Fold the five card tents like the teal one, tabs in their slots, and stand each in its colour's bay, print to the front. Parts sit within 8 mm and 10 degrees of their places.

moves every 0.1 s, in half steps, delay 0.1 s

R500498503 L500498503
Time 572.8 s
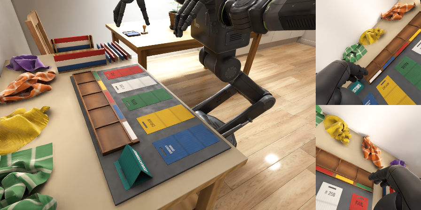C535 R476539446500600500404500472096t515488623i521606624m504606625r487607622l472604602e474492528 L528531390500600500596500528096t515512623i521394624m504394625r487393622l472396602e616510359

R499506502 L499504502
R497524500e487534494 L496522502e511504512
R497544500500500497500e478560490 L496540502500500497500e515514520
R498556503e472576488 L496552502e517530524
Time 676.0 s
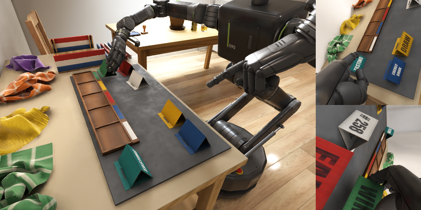C535 R441588456436570467547501412087t515497624i521602626m504598625r488595622l472596606e506538551 L554553334508600498598491480000t526417587i527356597m505460564r490462558l479462554e636546323

R402498483e455512432
R409498459e449510415
R424498460e456510419
R444496469t501503501i499498501e472508439
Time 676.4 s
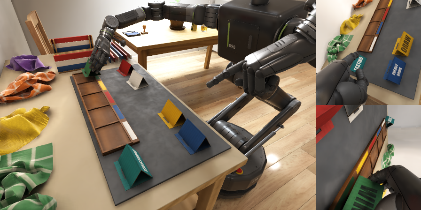C535 R421589451437570467547501412087t515497624i521602626m504598625r488595622l472596606e498541537 L554553334509600498598491480000t526417587i527356597m505460564r490462558l479462554e636546323

R467498482e482506458
hold
R496496498
hold
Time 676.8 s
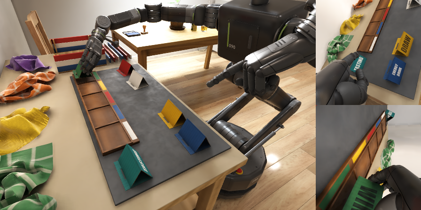C535 R418588449436570467547501412088t515496625i521601626m504598625r488595622l472596606e495541532 L554553334508600498598491480000t526417587i527356597m505460564r490462558l479462554e636546323

hold
R502498501
hold
hold
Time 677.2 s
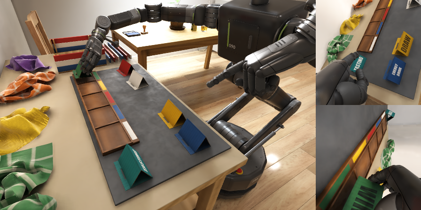C535 R418588449436570467547501412088t515496625i521601626m504598625r488595622l472596606e495541532 L554553334509600498598491480000t526417587i527356597m505460564r490462558l479462554e636546323

R504496500
hold
hold
hold
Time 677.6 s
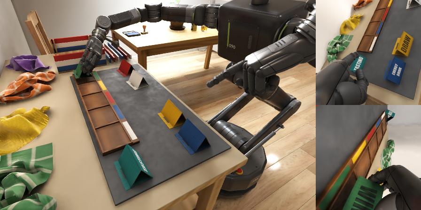C535 R419588449436570467547501412088t515496625i521601626m504598625r488595622l472596606e495541532 L554553334509600498598491480000t526417587i527356597m505460564r490462558l479462554e636546323

R501506503502500496500
R503516504503500495500
R503520504503500495500t499505500i500499500
R504518502
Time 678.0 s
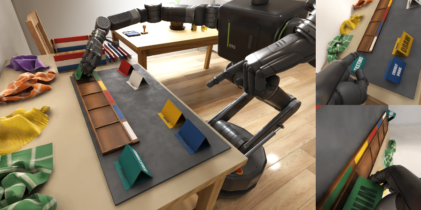C535 R419591449438572468547502412088t515497625i521601626m504598625r488595622l472596606e495542531 L554553334509600498598491480000t526417587i527356597m505460564r490462558l479462554e636546323

R502512501
R502508501
hold
R502502501
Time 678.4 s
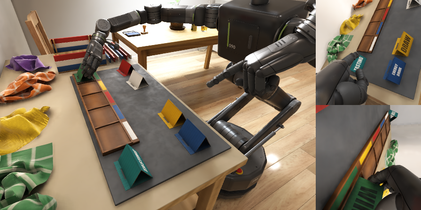C535 R419593449438572468547501412088t514496624i521600626m504598625r487595622l472596606e495543531 L554553334509600498598491480000t526417587i527356597m505460564r490462558l479462554e636546323

hold
hold
hold
R502498501t501503501i500501500
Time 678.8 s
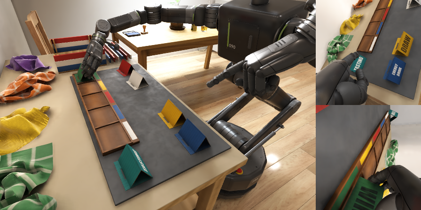C535 R419593449438572468547501412088t514496624i520600626m504598625r487595622l472596606e495543531 L554553334509600498598491480000t526417587i527356597m505460564r490462558l479462554e636546323

R502496501t500501500
Rt500499500m500501500r500501500l500501500
R502494501t500498500i500501500m500502500r500502500l500502499
R502494501t500497500m500503500r500503500l500502499
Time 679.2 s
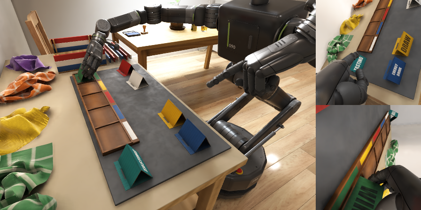C535 R419593449438572468547502412091t514494624i520601626m504599625r487596622l472597606e495543531 L554553334509600498598491480000t526417587i527356597m505460564r490462558l479462554e636546323

R503492499t500497500m500504500r500504500l500503498
Rt500494499i500502499m500506500r500508500l500506497
R504494497t501496500i501504499r500507500
R504494497
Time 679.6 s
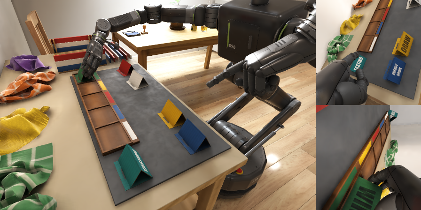C535 R419593449438572468547502412096t514489623i520600626m504604625r487604622l472601604e495543531 L554553334509600498598491480000t526417587i527356597m505460564r490462558l479462554e636546323

R504492497i501505498l500503498
R506490501i500503499
R512486502i500501500
R520480504
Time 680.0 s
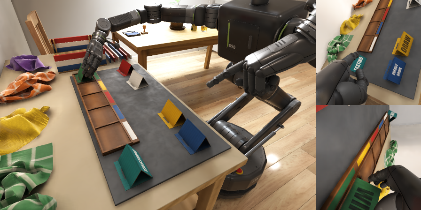C535 R420591449438572468547502412096t515489623i521604625m504605625r487605622l473600604e495542532 L554553334509600498598491480000t526417587i527356597m505460564r490462558l479462554e636546323

R529472505
R543458510
R559448509e520466543
R578458486e522464539
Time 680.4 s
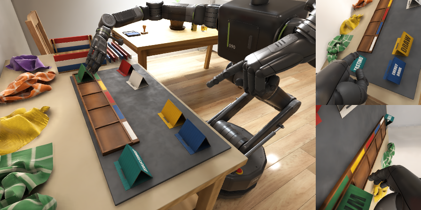C535 R429583450438572468547502412096t515489623i521604625m504605625r487605622l473600604e499538539 L554553334509600498598491480000t526417587i527356597m505460564r490462558l479462554e636546323

R596474459e516464525
R601488437500500500500e506468506
R601492432e501460494
R602496431499500502500
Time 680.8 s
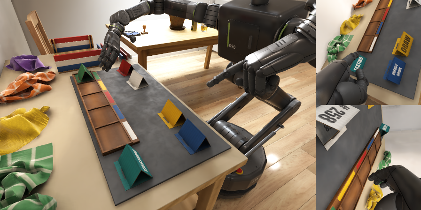C535 R448581438438572469547502412096t515489623i521604625m504605625r487605622l473600604e500531541 L554553334509600498598491480000t526417587i527356597m505460564r490462558l479462554e636546323

R602494431
R601496432498502499500e490454460
R601494432498502499500e487474457
R601496432
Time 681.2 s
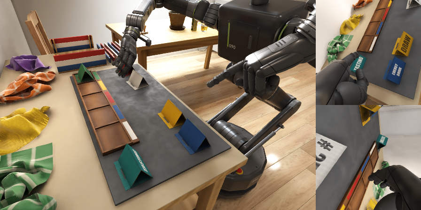C535 R468580425437571469546502411096t515489623i521604625m504605625r487605622l473600604e499522535 L554553334509600498598491480000t526417587i527356597m505460564r490462558l479462554e636546323

R601496432499502502500
R598496433
R600494430497502501500
R599494431
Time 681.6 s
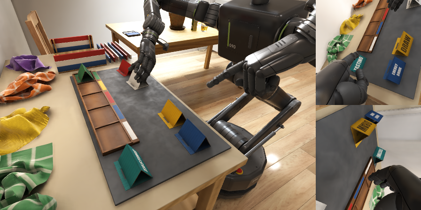C535 R485580413436570469545502411096t515489623i521604625m504605625r487605622l473600604e494526524 L554553334509600498598491480000t526417587i527356597m505460564r490462558l479462554e636546323

R601494432497502501500e479512406
R598494433e483504397
R601494432e490502390
R600496434e498506383
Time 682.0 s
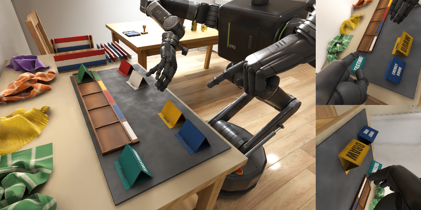C535 R504579399436570469544501410096t515489623i521604625m504605625r487605622l473600604e491528504 L554553334509600498598491480000t526417587i527356597m505460564r490462558l479462554e636546323

R599500436499502502500e506508378
R593520439e510520382
R584532443e516530392
R562540459e517536418
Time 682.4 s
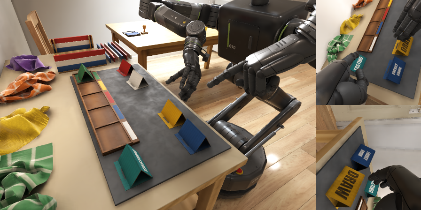C535 R524584385435570470543502410096t515489623i521604625m504605625r487605622l473600604e493531482 L554553334508600498598491480000t526417587i527356597m505460564r490462558l479462554e636546323

R541532475e514530446
R519518490
R508506498
hold
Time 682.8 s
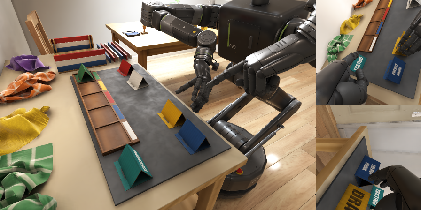C535 R527587383435569470543502410096t515489623i521604625m504605625r487605622l473600604e494535474 L554553334509600498598491480000t526417587i527356597m505460564r490462558l479462554e636546323

hold
hold
hold
hold
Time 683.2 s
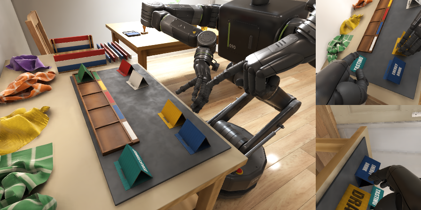C535 R527587383435569470544502410096t515489623i521604625m504605625r487605622l473600604e494535474 L554553334508600498598491480000t526417587i527356597m505460564r490462558l479462554e636546323

R500498504
hold
hold
R499498502
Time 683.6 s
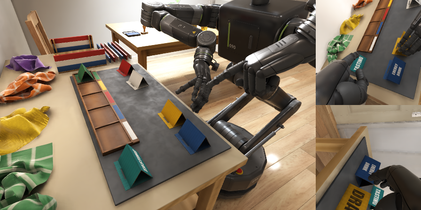C535 R527587383435569470544501410096t515489623i521604625m504605625r487605622l473600604e494535475 L554553334508600498598491480000t526417587i527356597m505460564r490462558l479462554e636546323

hold
hold
R482514495t500499500i500502500m500501500r500502500l499504498
R464532487
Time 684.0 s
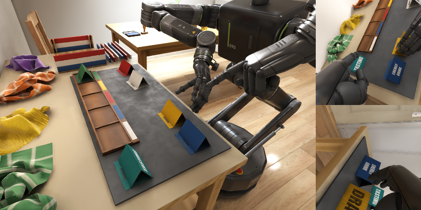C535 R525589382435569470544502410096t515488623i521605624m504605625r487606622l473602604e494535475 L554553334508600498598491480000t526417587i527356597m505460564r490462558l479462554e636546323

R456540485
R464534487
R478522490
R489512494
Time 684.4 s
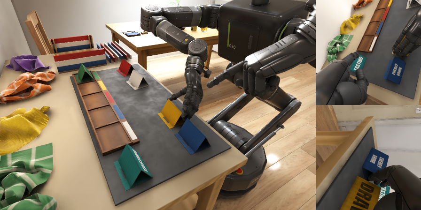C535 R519595379435569470544502410096t515488623i521605625m504606625r487607622l472604602e493540476 L554553334509600498598491480000t526417587i527356597m505460564r490462558l479462554e636546323

hold
R499500502
hold
hold
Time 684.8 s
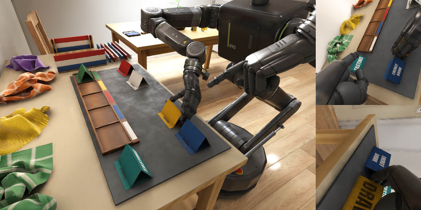C535 R518596379435569470544502410096t515488623i521605625m504606625r487607622l472604602e493541477 L554553334508600498598491480000t526417587i527356597m505460564r490462558l479462554e636546323

Rt500506502i500495501m500495500r500494500l500496502
Ri500495501m500490500r500489500l500493504
Rt500506501m500495500
Rt500501500i500505499m500495500r500496500l500499500
